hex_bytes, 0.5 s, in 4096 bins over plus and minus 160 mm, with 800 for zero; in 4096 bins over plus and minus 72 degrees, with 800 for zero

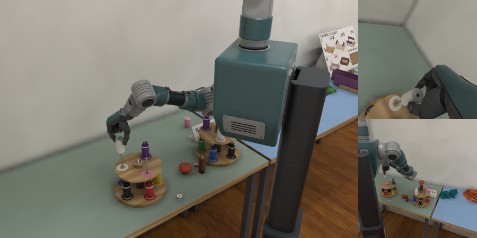R -215 647 984, 0 100 0, -91 0 41, 14, tips 16 26 124, 15 65 125, 7 45 62, -10 43 56, -22 42 51. Base. Camera 885, 0 50 87, 100 1 0

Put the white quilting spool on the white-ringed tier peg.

7F8800AFE800800800FEE800800800800800800800800800800800800800800800800800800
